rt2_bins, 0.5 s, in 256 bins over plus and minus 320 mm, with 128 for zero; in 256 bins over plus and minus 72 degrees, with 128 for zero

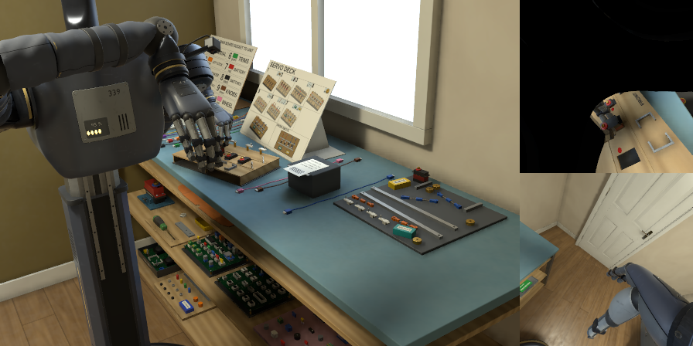R 435 73 1168, 0 0 -100, 100 0 0, 96, tips 15 -12 123, 21 106 124, 4 106 125, -13 107 122, -28 104 102. L -298 475 873, -1 -4 -100, -96 -28 2, 16, tips 15 -31 124, 23 -61 126, 6 -62 125, -10 -43 56, -22 -42 51. Base. Camera 1332 -340 1544, -79 47 -40, 53 85 -5

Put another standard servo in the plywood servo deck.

0 128 128 128 128 128 128 0 128 128 128 128 128 128 128 128 128 128 128 128 128 128 128 128 128 126 128 128 128 254 128 128 128 128 128 128 128 128 128 128 128 128 128 128 128 128 128 128
